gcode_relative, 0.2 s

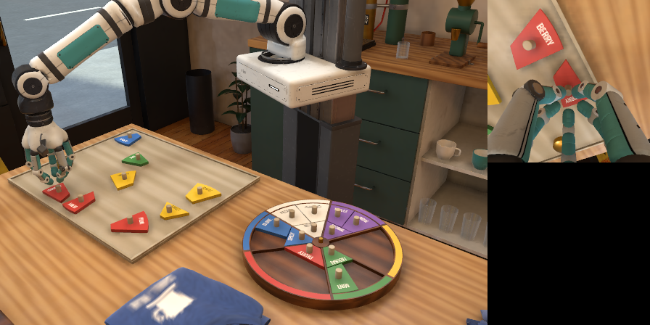R 776 43 67, 0 0 -100, 48 -88 0, 24, tips 0 -20 146, 19 -7 147, 12 17 147, -12 16 147, -19 -6 146. Base. Camera 803 1179 637, -40 -79 -47, -88 47 -3

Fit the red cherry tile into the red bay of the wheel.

G91 G1 X-0.3 Y-0.8 Z-9.8 A0.0 B0.0 C0.0 S24.6
